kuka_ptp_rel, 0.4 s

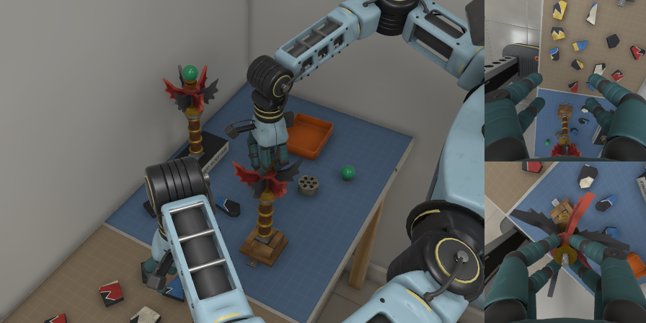R joints 105 23 -108 95 -78 78 -72, 464 -52 288, 0 -1 -100, 77 -63 0, 10, tips 19 -13 131, 19 13 131, -19 13 131, -19 -13 131. L joints 111 78 -97 117 -80 99 48, 403 330 370, 0 0 -100, 99 15 0, 56, tips 18 36 131, 19 -36 131, -19 -36 131, -19 36 131. Torso joints 785. Base. Camera 75 723 1107, 37 -63 -68, -87 -50 0

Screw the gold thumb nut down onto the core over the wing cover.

R: PTP_REL {A1 0.16, A2 0.06, A3 -0.09, A4 0.03, A5 0.13, A6 0.01, A7 2.64}
R: GRIP(0.0)
R: SET_thumb({thumb_x 0.0, thumb_y 6.8, thumb_z 0.2})
R: SET_index({index_x 0.0, index_y -1.6, index_z 0.4})
R: SET_middle({middle_x 0.0, middle_y -6.7, middle_z 0.5})
R: SET_ring({ring_x 0.0, ring_y 0.2, ring_z -0.5})
L: PTP_REL {A1 -0.02, A2 -0.09, A3 -0.02, A4 -0.11, A5 0.00, A6 -0.02, A7 -0.03}
L: GRIP(56.1)
